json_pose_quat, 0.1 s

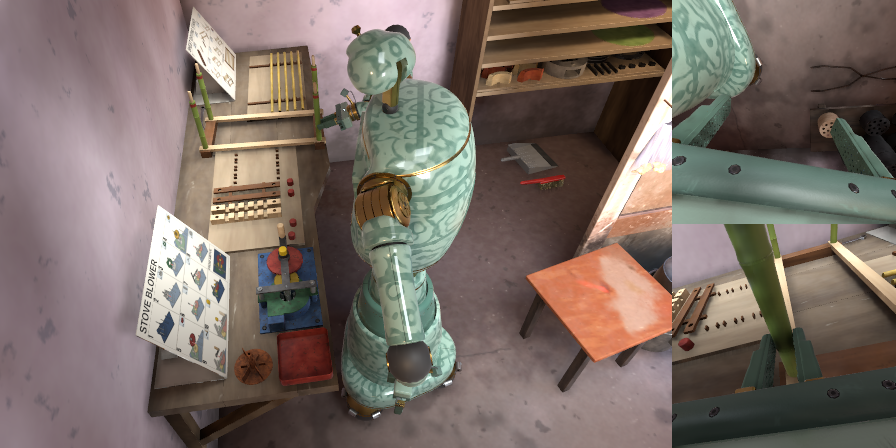R 329 -551 904, 93 17 -33, 18 -98 0, 21. L -22 362 636, 6 -4 -100, 8 100 -4, 110. Base. Camera 29 989 2020, 12 -67 -73, -99 -12 -4
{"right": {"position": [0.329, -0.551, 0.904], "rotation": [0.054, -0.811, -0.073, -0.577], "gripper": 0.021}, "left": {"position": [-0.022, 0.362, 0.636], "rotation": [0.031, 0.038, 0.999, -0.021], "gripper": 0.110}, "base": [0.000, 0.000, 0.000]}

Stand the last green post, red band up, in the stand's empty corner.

{"right": {"position": [0.329, -0.551, 0.903], "gripper": 0.036}, "left": {"position": [-0.022, 0.361, 0.636]}}
